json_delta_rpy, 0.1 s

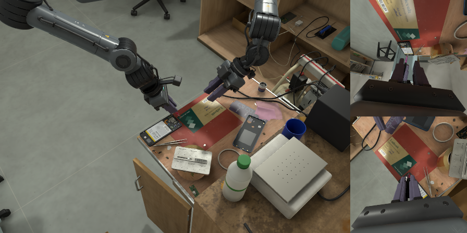R 504 118 876, 3 46 -89, 99 -13 -3, 11. L 507 255 909, 0 -68 -73, 100 0 0, 26. Camera 1137 -33 1696, -58 15 -80, 26 97 -1

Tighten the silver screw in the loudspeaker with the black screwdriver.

{"right": {"position": {"x": 0.6, "y": 14.1, "z": 2.2}, "rotation": {"roll": 3.4, "pitch": -0.6, "yaw": 1.3}, "grip": 0.00}}
